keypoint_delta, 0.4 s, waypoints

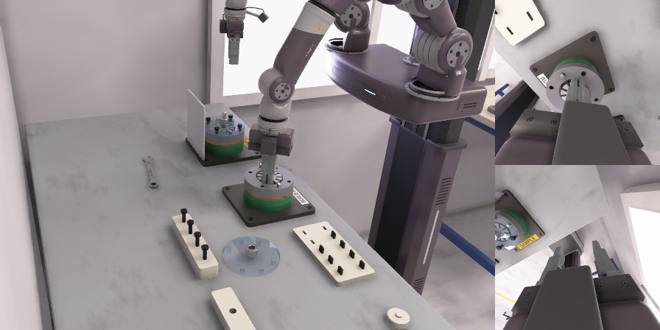R -19 474 1592, 0 100 0, -8 0 100, 56. L 81 592 1047, -1 100 -1, -97 -1 23, 3. Base. Camera 1527, 3 47 88, 100 -6 0

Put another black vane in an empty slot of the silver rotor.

R500500500501499500499499500 L502490500489500502511500498 B500500500
